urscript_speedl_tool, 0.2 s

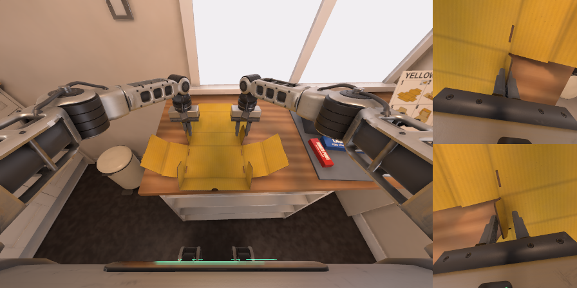R 110 468 427, -3 98 -18, -100 -3 0, 30. L -121 468 428, 4 99 -16, -100 4 0, 2. Base. Head 0 52. Camera 1308, 0 79 62, 100 0 0

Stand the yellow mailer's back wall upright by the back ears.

speedl(in_tool([0.035, 0.003, -0.010, 0.04, 0.22, 0.01]), a=5) # right
rq_move(184) # right
speedl(in_tool([0.030, 0.000, -0.018, -0.04, -0.62, 0.02]), a=5) # left
rq_move(255) # left
set_base([0.000, 0.000, 0.00])
set_head([0.00, 0.00])
